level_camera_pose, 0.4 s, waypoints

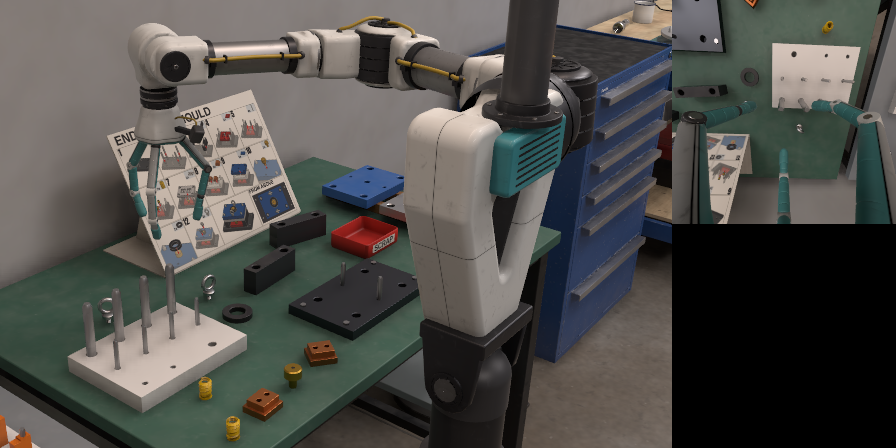R -273 668 1446, 0 100 0, -91 0 -42, 96, tips 0 -54 200, 47 27 200, -47 27 200. Base. Camera 1735, 1 42 91, 100 -3 0
R432667612500600500409500458096t500500500i500500500m500500500 B500500500

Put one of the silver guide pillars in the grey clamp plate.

R432675612500600500438500422059t500520500i483490500m517490500
